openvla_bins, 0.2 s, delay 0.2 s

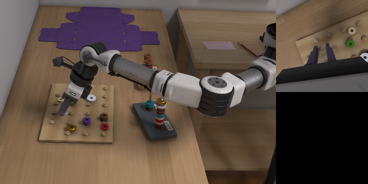R -233 52 1434, -48 72 51, 13 -51 85, 25. Base. Camera 866, 6 -85 -52

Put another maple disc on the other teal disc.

132 125 127 128 127 127 42 128 128 128
